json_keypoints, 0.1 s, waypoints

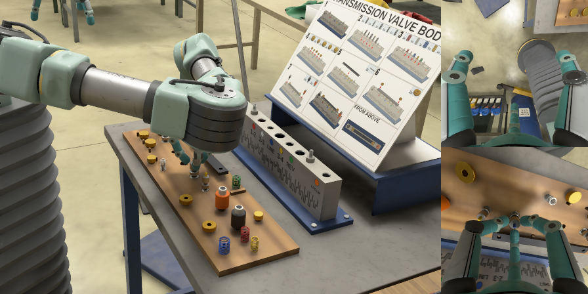R 382 -355 55, -1 0 -100, 67 74 0, 22, tips 0 -19 146, 16 10 145, -16 9 146. L 439 109 280, 0 0 -100, 0 -100 0, 142, tips 0 82 147, 71 -41 147, -71 -41 147. Base. Camera -411 -1007 644, 71 52 -48, 61 -79 4
{"right": {"points": [383.0, -355.1, 175.1, 368.2, -370.6, 55.2, 396.3, -339.8, 55.0], "thumb": [0.0, -19.2, 145.7], "index": [16.4, 9.7, 145.3], "middle": [-15.9, 9.3, 145.6]}, "left": {"points": [439.3, 109.2, 400.5, 439.1, 28.4, 280.3, 438.9, 190.5, 280.6], "thumb": [0.0, 82.0, 146.6], "index": [71.1, -41.1, 146.5], "middle": [-71.1, -41.1, 146.5]}, "base": [0.0, 0.0, 0.000]}

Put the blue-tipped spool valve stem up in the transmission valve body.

{"right": {"points": [382.2, -354.1, 169.0, 369.7, -367.5, 49.0, 394.1, -340.8, 48.9], "thumb": [0.0, -16.1, 146.8], "index": [14.1, 8.3, 146.6], "middle": [-13.4, 7.4, 147.2]}, "left": {"points": [439.0, 109.5, 400.7, 439.0, 28.6, 280.6, 438.9, 190.7, 280.8]}, "base": [0.2, 0.2, 0.002]}
